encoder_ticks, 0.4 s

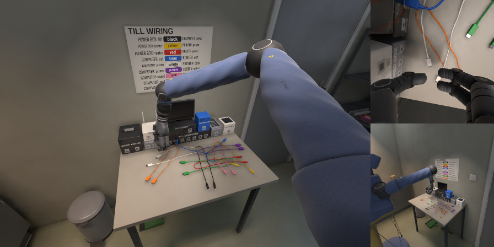R joints 109 25 -123 90 -55 24 -35, 841 -78 895, -6 20 -98, -97 -23 1, 22, tips 0 -23 159, 15 21 160, -15 21 160. Torso joints 657. Base. Head -17 32. Camera 143 -31 1494, 81 -25 -54, -29 -96 0
3284,2327,644,3072,1427,2325,1645,22,0,-23,159,15,21,160,-15,21,160,657,0,0,2048,1855,2414

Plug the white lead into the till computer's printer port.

3278,2312,634,3063,1427,2318,1621,22,0,-23,158,15,21,160,-15,21,160,657,0,0,2048,1855,2414
